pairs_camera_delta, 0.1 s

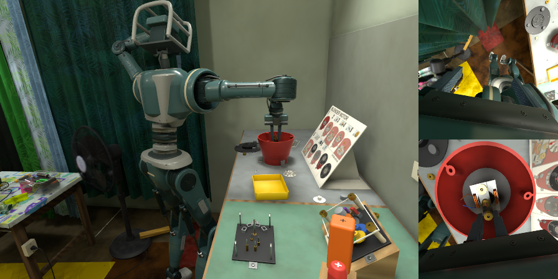R 338 -8 1250, 7 95 31, 98 -1 -21, 22. L -212 -424 1440, 8 95 30, 68 17 -71, 110. Base. Camera 541, -8 -95 -30

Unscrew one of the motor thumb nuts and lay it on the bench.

R: position x=+0 y=+0 z=+0 grip=-9 | L: position x=+0 y=+0 z=+0 | base forward=+0 left=+0 turn_left=+0.0
